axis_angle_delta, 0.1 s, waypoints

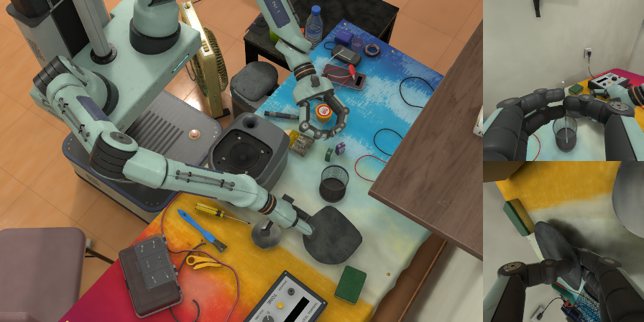R 866 -112 729, 68 28 -68, -73 35 -59, 0, tips 0 1 153, 15 11 177, -15 27 180. L 792 72 941, 79 -52 -31, -55 -83 0, 0, tips 0 11 159, 15 -7 160, -15 -7 160. Camera 1104 -688 2341, -30 35 -89, 82 58 -4

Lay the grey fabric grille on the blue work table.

right position: 0.0 0.0 -0.9; rotation: 0.53 -0.79 -0.32 0.1; thumb: 0.0 0.3 -0.1; index: 0.0 -1.4 -0.7; middle: 0.0 -0.3 -0.1
left position: -0.1 0.0 0.0; rotation: 0.13 -0.90 0.42 0.1; thumb: 0.0 -2.4 -1.9; index: 0.0 1.9 -1.4; middle: 0.0 2.0 -1.5
